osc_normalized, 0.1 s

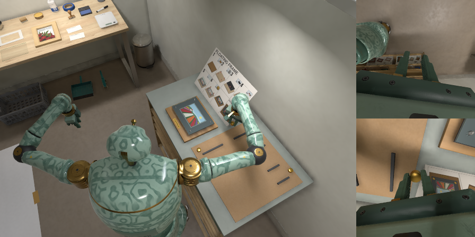R 452 -516 84, -1 0 -100, 62 78 0, 24. L 451 394 125, 1 -1 -100, 98 18 1, 28. Base. Camera -233 -202 1201, 55 1 -84, -2 -100 -2

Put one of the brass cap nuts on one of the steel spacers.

[0.026, 0.101, -0.002, 0.003, -0.001, 0.344, 1.00, 0.000, 0.000, 0.000, 0.000, 0.000, 0.000, 0.50, 0.000, 0.000, 0.000]
